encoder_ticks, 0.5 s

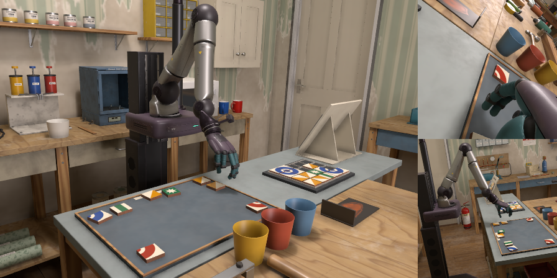R joints -11 34 -24 127 -30 -22 34, 490 -62 922, 4 -2 -100, 99 -12 5, 55, tips 15 12 125, 24 82 125, 6 82 125, -10 40 66, -21 40 59. Torso joints 738. Base. Camera 1239 -850 1311, -71 66 -24, 68 73 3
1927,2440,1774,3493,1706,1793,2437,55,15,12,125,24,82,125,6,82,125,-10,40,66,-21,40,59,738,0,0,2048

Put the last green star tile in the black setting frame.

2289,2463,1794,3454,1321,1684,2543,55,15,12,125,24,82,125,6,81,125,-10,40,65,-22,40,59,738,0,0,2048
